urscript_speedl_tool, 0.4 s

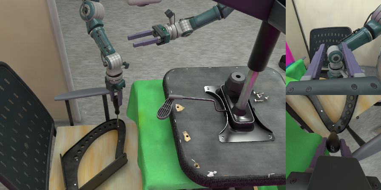R -104 951 881, 0 100 0, -80 0 60, 32. L -26 652 918, -90 -2 -43, -43 0 90, 40. Camera 1623, 1 72 70, 100 -2 0

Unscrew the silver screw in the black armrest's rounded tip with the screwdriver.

speedl(in_tool([-0.001, -0.001, 0.000, 0.01, -0.01, -2.01]), a=5) # right
rq_move(254) # right
speedl(in_tool([0.000, 0.000, 0.000, 0.00, 0.00, 0.00]), a=5) # left
rq_move(127) # left
